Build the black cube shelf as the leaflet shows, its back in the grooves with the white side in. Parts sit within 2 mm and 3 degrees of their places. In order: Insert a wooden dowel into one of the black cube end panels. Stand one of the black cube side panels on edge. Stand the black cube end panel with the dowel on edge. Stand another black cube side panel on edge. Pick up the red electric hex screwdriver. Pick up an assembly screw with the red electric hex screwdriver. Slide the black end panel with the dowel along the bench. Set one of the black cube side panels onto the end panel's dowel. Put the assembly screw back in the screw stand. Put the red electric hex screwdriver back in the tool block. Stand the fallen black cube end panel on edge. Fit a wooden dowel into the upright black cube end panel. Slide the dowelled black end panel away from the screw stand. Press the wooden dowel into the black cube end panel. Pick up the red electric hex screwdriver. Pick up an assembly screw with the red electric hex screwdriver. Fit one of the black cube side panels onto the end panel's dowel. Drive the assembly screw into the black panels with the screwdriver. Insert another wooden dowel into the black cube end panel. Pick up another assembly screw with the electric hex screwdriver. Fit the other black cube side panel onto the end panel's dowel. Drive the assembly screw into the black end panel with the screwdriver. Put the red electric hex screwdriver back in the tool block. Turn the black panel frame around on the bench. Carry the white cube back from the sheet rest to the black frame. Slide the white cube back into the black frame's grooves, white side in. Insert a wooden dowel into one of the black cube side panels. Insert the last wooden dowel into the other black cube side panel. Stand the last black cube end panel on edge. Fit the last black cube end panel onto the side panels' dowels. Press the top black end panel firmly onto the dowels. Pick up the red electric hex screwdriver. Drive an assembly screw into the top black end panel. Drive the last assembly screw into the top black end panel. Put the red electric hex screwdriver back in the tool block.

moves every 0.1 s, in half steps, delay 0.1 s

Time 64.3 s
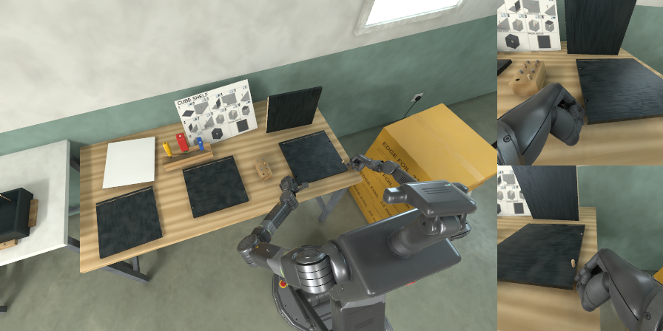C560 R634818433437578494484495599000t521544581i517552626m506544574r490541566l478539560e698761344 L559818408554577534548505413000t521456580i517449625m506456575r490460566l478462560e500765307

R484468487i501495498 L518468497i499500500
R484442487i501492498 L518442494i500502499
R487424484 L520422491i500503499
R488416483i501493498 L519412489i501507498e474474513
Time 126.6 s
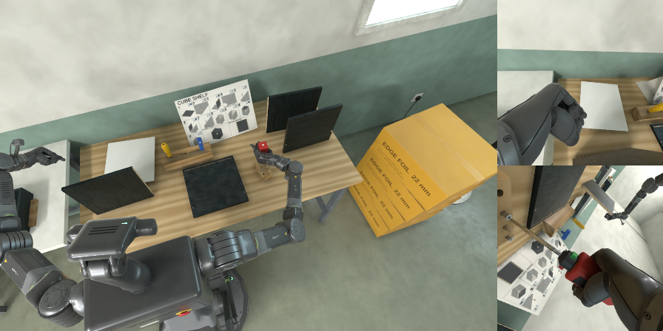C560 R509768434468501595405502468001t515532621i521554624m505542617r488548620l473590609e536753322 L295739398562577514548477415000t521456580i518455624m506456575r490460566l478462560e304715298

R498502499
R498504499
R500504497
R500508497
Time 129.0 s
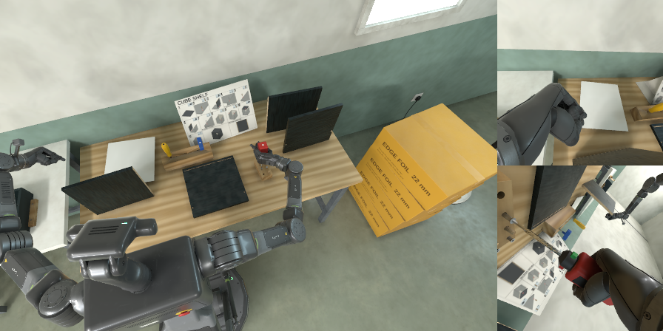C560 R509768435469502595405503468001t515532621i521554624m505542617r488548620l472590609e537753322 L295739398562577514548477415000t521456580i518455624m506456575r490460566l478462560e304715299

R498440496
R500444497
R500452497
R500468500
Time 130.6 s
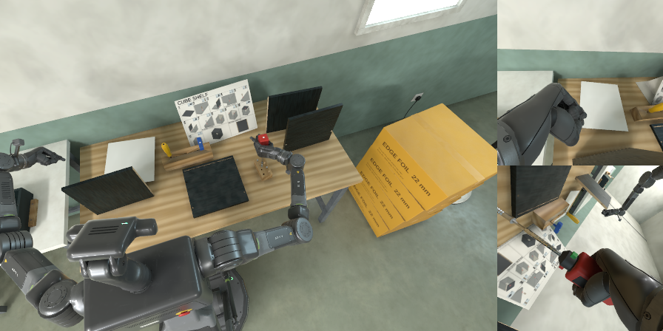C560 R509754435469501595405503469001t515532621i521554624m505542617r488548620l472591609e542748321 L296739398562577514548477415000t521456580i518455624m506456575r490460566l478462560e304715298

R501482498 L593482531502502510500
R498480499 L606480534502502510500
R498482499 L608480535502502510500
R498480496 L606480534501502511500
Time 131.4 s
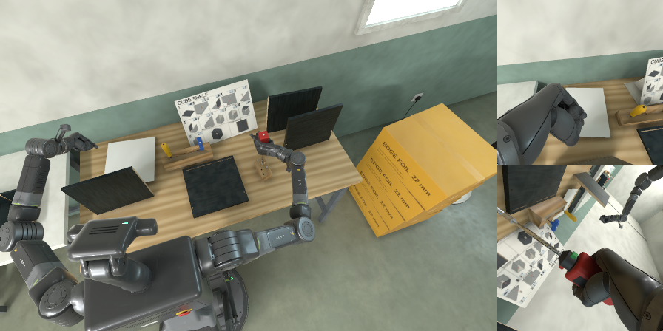C560 R509749435469501595405503469001t515532621i521554624m505542617r488548620l472591609e544745321 L330734411551585514549485414000t521456580i518455624m506456575r490460566l478462560e310714308

R498480496 L603480534504502511500
R497480497 L603480534503502513500
R498480496 L603482534501502511500
R500478497 L603482534501502511500e566472556
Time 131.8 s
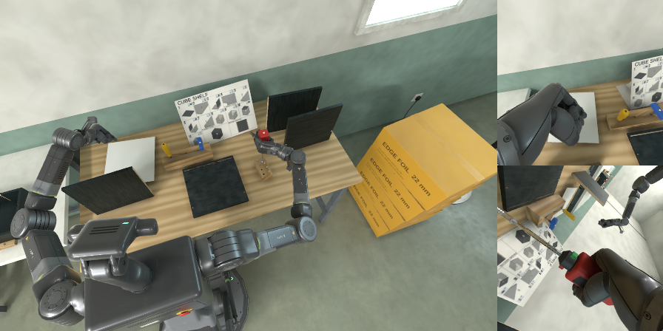C560 R509745435469501595405503469001t515532621i521554624m505542617r488548620l472591609e545744321 L353730419544588515548490413000t521456580i518455624m506456575r490460566l478462560e319712318

R500478497 L606480534502502510500
R497480497 L605480533504500511500
R497480497 L606480534501500511500
R498480496 L603480534501502511500
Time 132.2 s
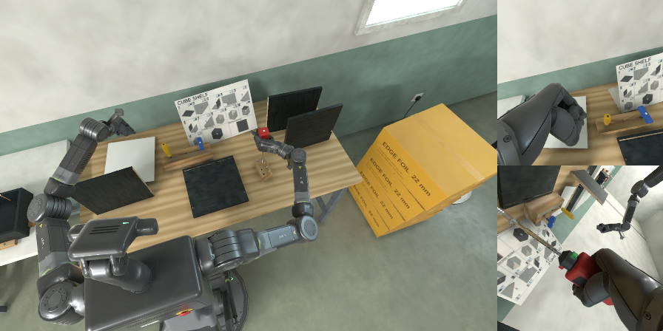C560 R509742435469501595405503469001t515532621i521554624m505542617r488548620l472591609e546742321 L373727426538591515548495412000t521456580i518455624m506456575r490460566l478462560e333707329

R500480497 L602480533501502511500
R498484496 L585484525502502510500e584466529
R498486496e496504505 L563486517502500507500e565468519
Re495506503 L531492509e537478509
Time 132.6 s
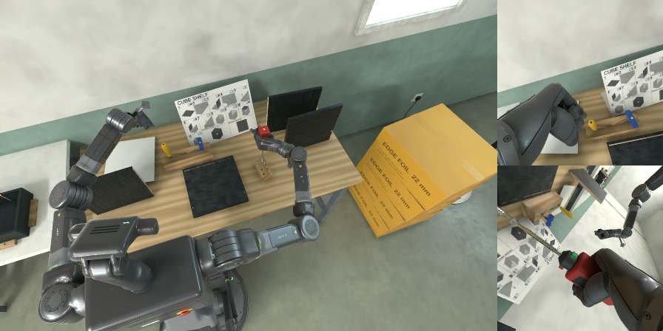C560 R509740435469501595405503469001t515532621i521554624m505542617r488548620l472591609e546741321 L390724432532593515547498412000t521456580i518455624m506456575r490460566l478462560e351701336

L509496502502500501500
R497494497 L497496497
hold
hold
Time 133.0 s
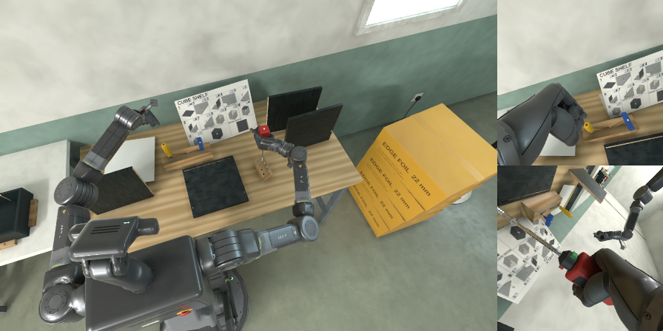C560 R509739435469501595405503469001t515532621i521554624m505542617r488548620l472591609e546742321 L396723435530594516547500412000t521456580i518455624m506456575r490460566l478462560e355698337

hold
hold
hold
Rt502532487i499477489m500498499 L495498496
hold
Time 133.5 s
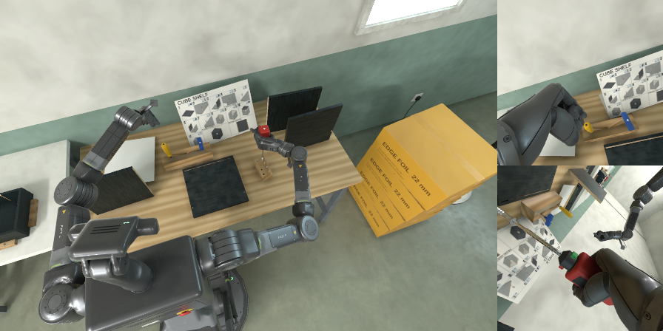C560 R509739435469501595405503469001t515532621i521554624m505542617r488548620l472591609e546742321 L396723435530594516547500412000t521456580i518455624m506456575r490460566l478462560e355698338

hold
hold
Li499498501
Lt500499507i498490503m500500504r500500501
Lt498507527i498470505m499498520r500501513l500501505
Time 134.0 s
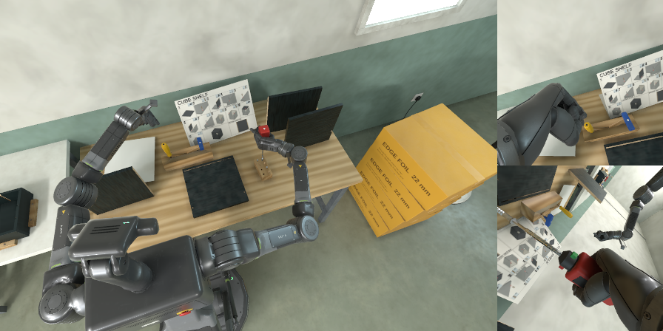C560 R509739435469501595405503469000t515532621i520554624m505541617r488548620l472591609e546742321 L396724435530594516547500412000t521456580i518455624m506456575r490460566l478462560e354698337

Lt496530542i499455503m498477542r499493537l500499526
Lt495553533i503454498m498445543r497456552l497475546
Lt497546514i504472497m499448526r498439540l493440536
Lt499527500i504482496m500467507r499450515l494439513
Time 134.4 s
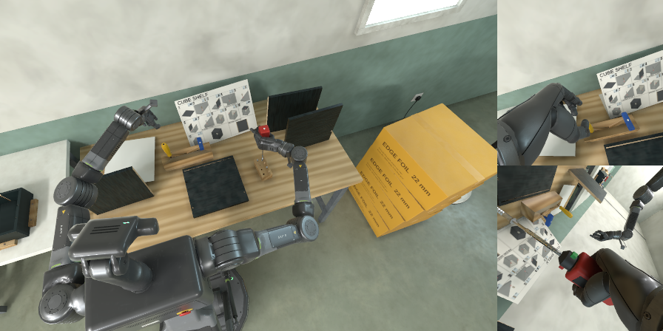C560 R509739435469501595405503469000t515532621i520554624m505541617r488548620l472591609e546742321 L396724435530594516547500412047t517484624i517412628m504433619r489450607l477459590e354698337

Lt499510498m500484500r500474500l499465497
Lr500488498l501488496
Ll501496498
Ll500496498
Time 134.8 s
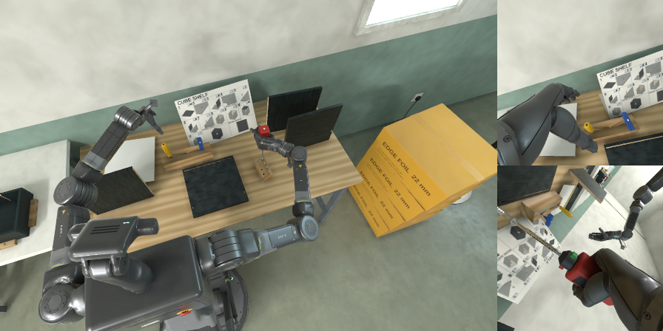C560 R509739435469501595405503469000t515532621i520554624m505541617r488548620l472591609e546742321 L396724435530594516547500412096t515512623i521395624m504395626r488396622l472399604e354698337

B500497499
B500493499
B500488498
B500482497
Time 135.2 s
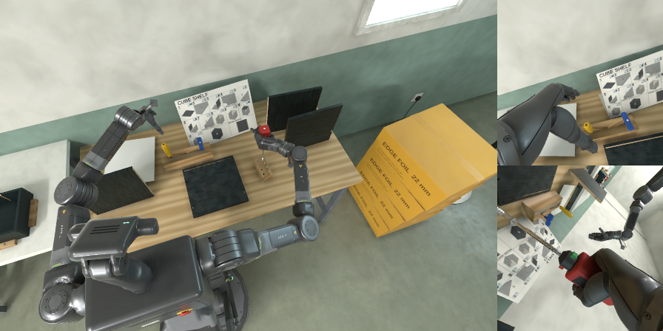C560 R510739435469501595405503469000t515532621i520554624m505541617r488548620l472591609e547742321 L397723435530594516547500412096t515512623i521395624m504394625r488394622l472396602e356698338

Ri499479490 B501477495
B501472494
B500468493
B500462493
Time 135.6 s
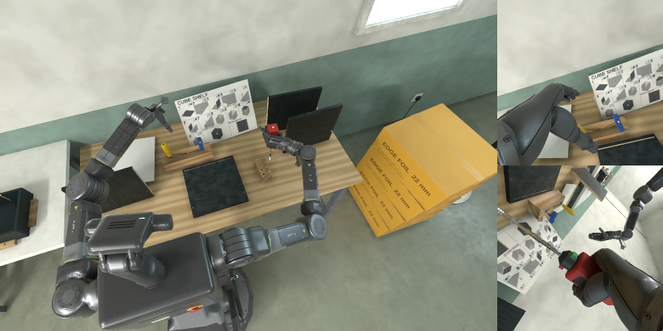C560 R521739437470501595405503470000t515532621i521553624m505541617r488548620l472591609e555742323 L408723438530594515546500411096t515512623i521395624m504394625r488394622l472395602e365698342

Ri498480492 B500458492
B501455491
B501452490
Ri498477489 B501448490
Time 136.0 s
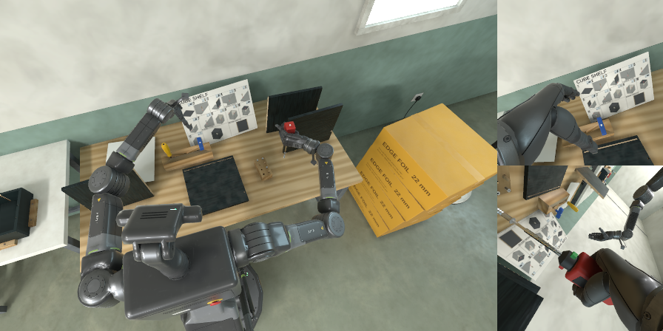C560 R541739440472501596404503472001t515532621i521555625m505541617r488548620l472591609e573742325 L427723444530594515544500410096t515512623i521395624m504394625r488394622l472395602e383698349

B500445489
B500443489
B500441488
B500440488
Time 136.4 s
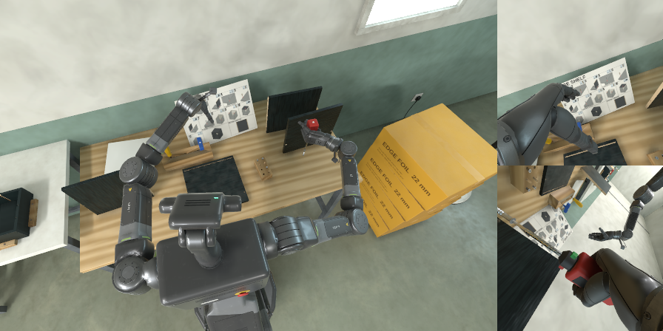C560 R567739444475501597403503475000t515532621i521554624m505541617r488548620l472591609e595742327 L454724451531594514541500409096t515512623i521395624m504394625r488394622l472395602e406698357

B500438488
B501437488
B501437488
B501438487
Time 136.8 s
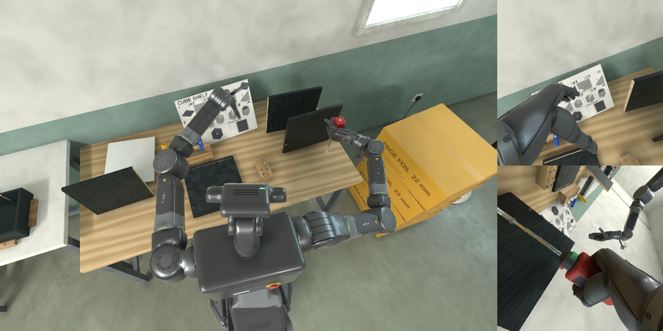C560 R597739447478501598402503478000t515532621i521554624m505541617r488548620l472591609e621742330 L484723458531594513538500407096t515512623i521395624m504394625r488394622l472395602e433698366

B500438487
B500440488
B500441489
B501443489
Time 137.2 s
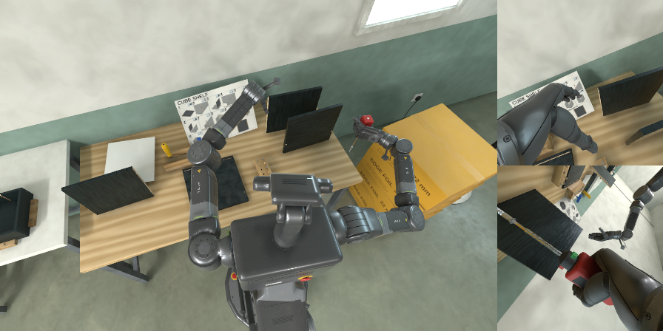C560 R628739449482501598402503482000t515532621i521554624m505541617r488548620l472591609e647742331 L515724464532594512534500406096t515512623i521395624m504394625r488394622l472395602e460698374

B501445489
B500448490
B500450490
B500455491
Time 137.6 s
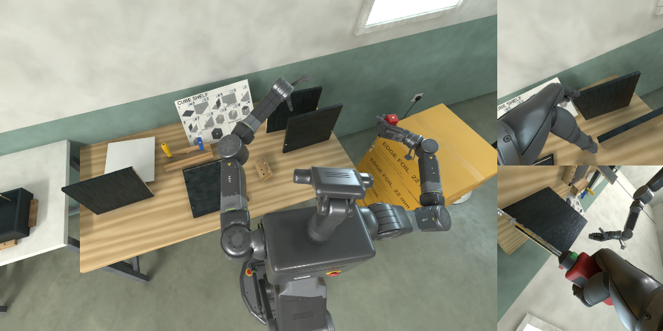C560 R655739450485501599401503485000t515532621i521554624m505541617r488548620l472591609e671742331 L543724469532594511531500405096t515512623i521395624m504394625r488394622l472395602e485698380

B501459491
B500463493
B500468494
B500473495
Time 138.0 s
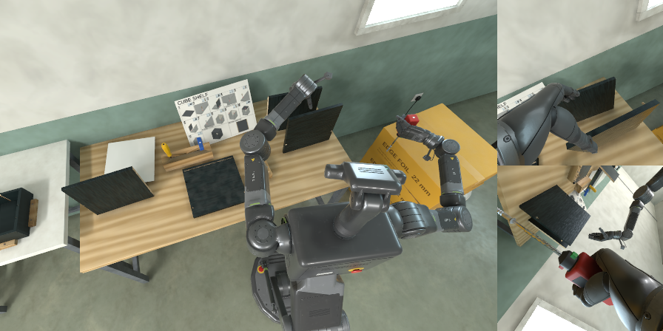C560 R676739449488501599401503488000t515532621i521554624m505541617r488548620l472591609e689742331 L564723471532594510529500404096t515512623i521395624m504394625r488394622l472395602e504698384

B501477495
R495494496 B501482496
B500487498
B500493499
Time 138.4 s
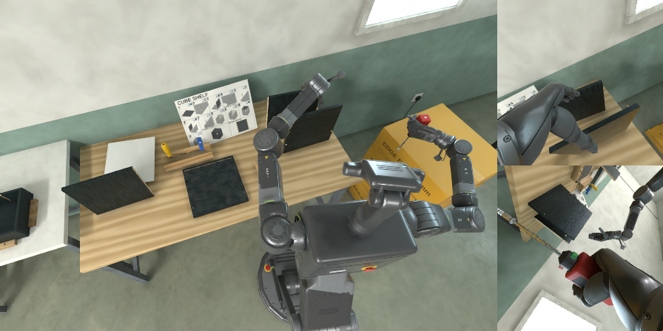C560 R687739449489501599401503489000t515532621i521554624m505541617r488548620l472591609e699742330 L576723473532594509528500404096t515512623i521395624m504394625r488394622l472395602e515698386

hold
hold
hold
hold
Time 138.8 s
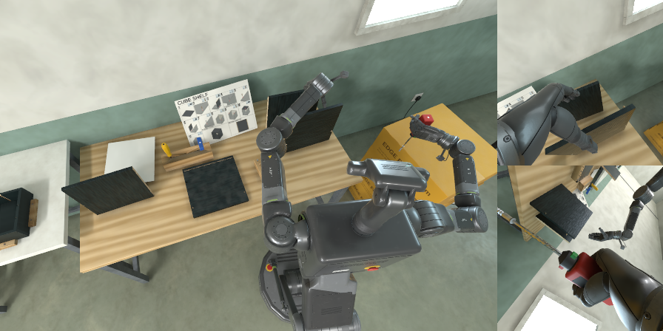C560 R689739449489501599401503489000t515532621i521554624m505541617r488548620l472591609e701742330 L578723473532594509528500404096t515512623i521395624m504394625r488394622l472395602e517698387

hold
hold
hold
hold
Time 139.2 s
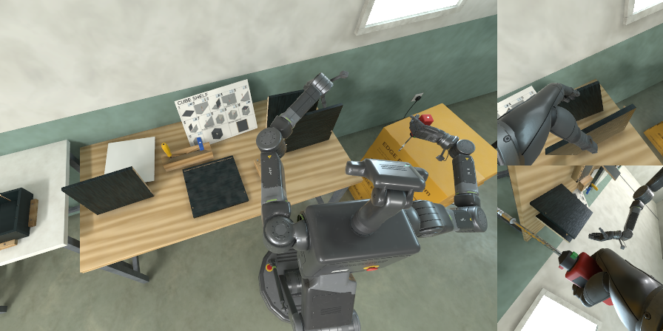C560 R689739449489501599401503489000t515532621i521554624m505541617r488548620l472591609e701742330 L578724473532594509528500404096t515512623i521395624m504394625r488394622l472395602e517698387

hold
hold
hold
L501510496t500496501i500504501m500504500r500504500l500503502
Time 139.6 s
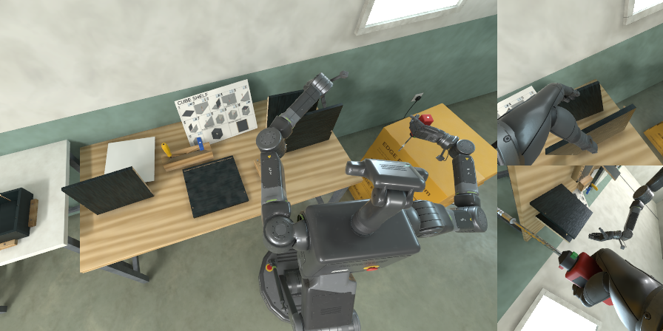C560 R689739449489501599401503489000t515532621i521554624m505541617r488548620l472591609e701742330 L578723473532594509528500404096t515512623i521395624m504394625r488394622l472395602e517698387

Ri499480491r501495497l499502500 L502524494t500491501i500510501m500510500r500510500l500507504
L505544491500502500500t500488501i500511501m500512500r500511500l500509505
L505552491t500487500i500508499m500512500r500511500l500509504
Ri499479490m500498498r500497499l500498501 L505548491501502498500t500488500i501509499m500512500r500511500l500510503
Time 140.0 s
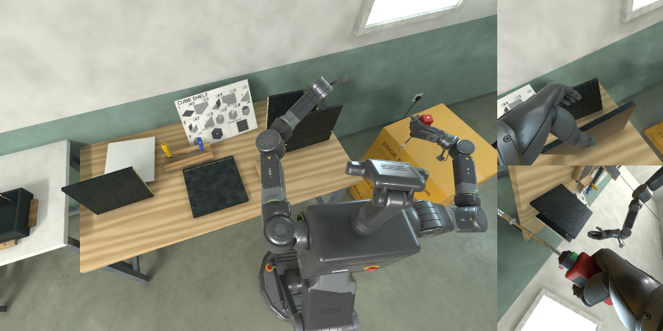C560 R689739449489501599401503489000t515532621i520554624m505541617r488547619l472592608e701742330 L579728472532594509527500404084t515503624i520405626m504404625r488403622l472402606e517701387

L502536494t500488500i501510500m500512500r500511500l500508502
L501518496t500494500i500512500m500511500r500511500l500508501
Ri498481492r501496498l501501500 L499506494t500496500i500505500m500505500r500505500l500506500
Lt500497500i500505500m500504500r500505500l500505500
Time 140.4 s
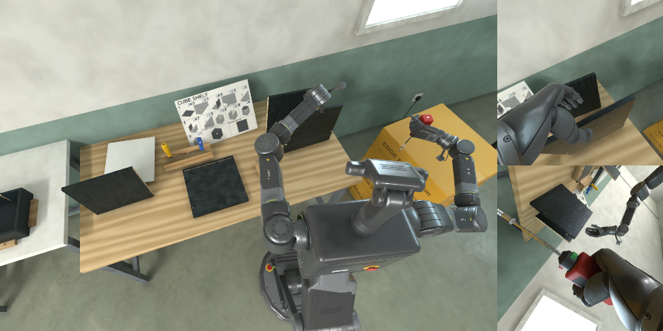C560 R689739449489501599401503489000t515532621i521553624m505541617r488548620l471591609e701742330 L580736472533594509527500404054t515489624i521419626m504420625r488419622l472415609e516706386

Lt500497500m500502500l500503500
Lt500501500i500501500m500501500
Lt500493499i500504499m500502499
Lt500498500i500501500m500500499
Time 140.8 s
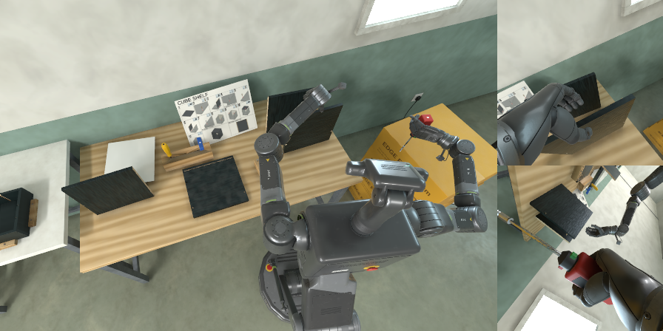C560 R689739449489501599401503489000t515532621i524554624m505541617r488548620l472592608e701742330 L580736471533594509526500404050t515487624i521422626m504422625r488422622l472419609e516706386

L497496497t500495500i500502500m500501500
Lt500501500i500498500m500499500
Lt500501500
L497498497m500499500
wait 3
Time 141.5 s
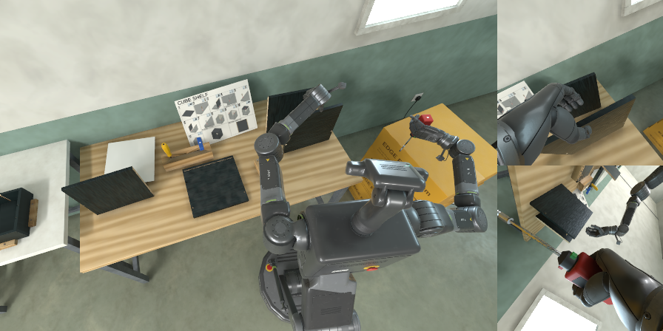C560 R689739449489501599401503489000t515532621i524554624m505541617r488548620l472592608e701742330 L580736472533594509526500404047t515484624i521422625m504422625r488422622l472419609e516706386

Rt503532487i496480491m500499500l501501500
hold
hold
Ri498478490r501497499l500499501
L497502497t500499500r500502500l500503500
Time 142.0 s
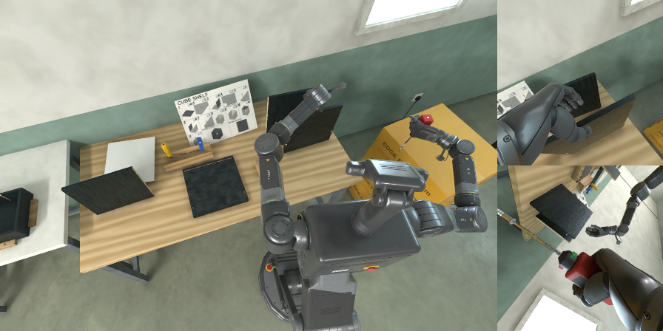C560 R689739449489501599401503489000t515533621i520554624m505541617r488548619l473593608e701742330 L580736472533594509526500404047t515484624i521422625m504422625r488422622l472419609e516706386

Rm500498499l500502499 L497516497t501492499i500504500m500502500
Ri497479490l500501500 L498536496t500499500i500501500m500501500
L498552496t500495500i500503500m500502500
L498562496t501486497i500508499m500504499
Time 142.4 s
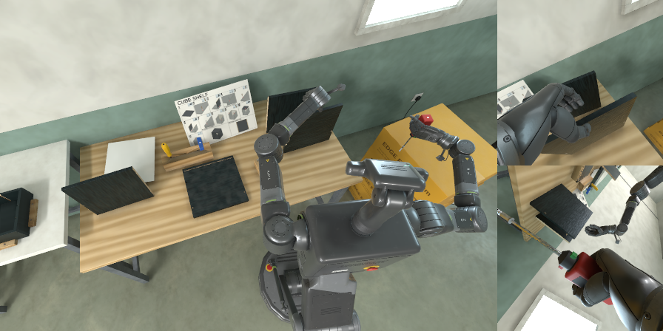C560 R689739449489501599401503489000t516533621i522554624m505541617r489548620l473592608e701742330 L580739472533594509527500404041t515479624i521424625m504423625r488424622l472422609e515708386

Rm500498498l500502499 L497560497t500499500i500501500m500500501e503528497
Rl500499501 L498552496500500500500t499506501m500500501e504520498
L498540496
Rm500499499r500496498l499501499 L498526496
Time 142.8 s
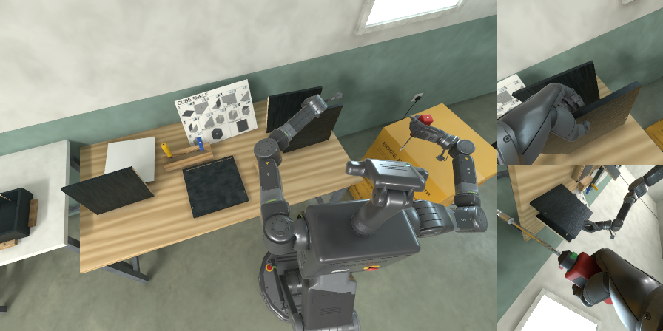C560 R689739449489501599401503489000t516533621i522553624m505541617r489548620l473594607e701742330 L580751472533594509526500404036t515477624i521427625m504424625r488424622l472422609e515714386

Rm500499500l499501500 L497510497t500502500
hold
hold
Rt502532487m500498498l500501499
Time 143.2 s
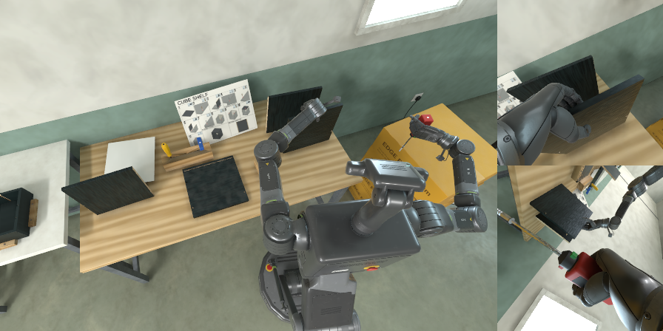C560 R689739449489501599401503489000t516533621i522553624m505541617r488548620l472593608e701742330 L580755471533594509527500404042t515481624i521426625m504425626r488424622l472422609e515715385

Lt500498500i500501500m500503500r500503499l500503500
Rm500498499l501497501 Lt500495500i500504500m500506500r500506499l500505500
Rm500499499l501495502 Lr500505500l501505500
Ri497478490m500497498r501495497l499494502 Lt500495500i500504500m500506500r500504500l501505500
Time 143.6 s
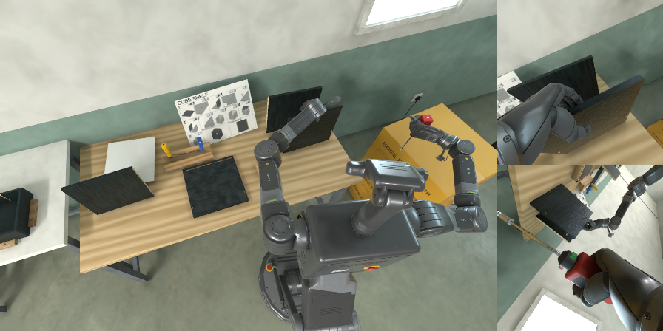C560 R689739449489501599401503489000t515533621i522553624m505541617r488548620l472593607e701742330 L580755471533594509527500404038t515480624i521427625m504428626r488427621l472425609e515715385

Rl499497501 Lt500496500i500504500m500506500r500504500l500505500
Lt500496500i500504500m500506500r500505500l500505500
Ri497477489m500497498r500497499l500501500 Lt500496500i500504500m500506499r500505500l500505500
Lt500496500i500504500m500506499r500505500l500505500
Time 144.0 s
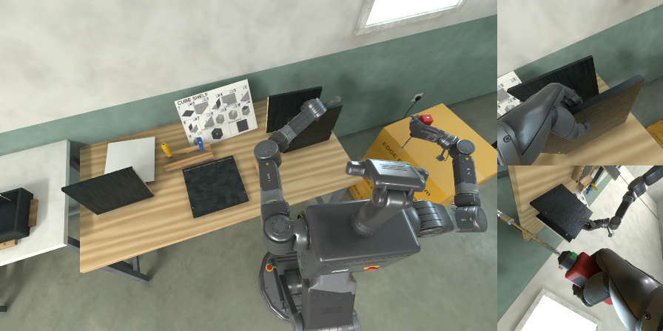C560 R689739449489501599401503489000t515533621i522554624m505541616r488547619l472588609e701742330 L580755471533594509527500404026t515474624i521432625m504435626r488433621l472432609e515715385

Lt500495500i500504500m500505500r500505500l500505500
Rt503533486r501497499l501501500 Lt500495500i500504500m500505500r500505500l500505500
Lt500495500i500504500m500505500r500505500l500505500
Lt500500499i500504500m500500499r500505500l500505500
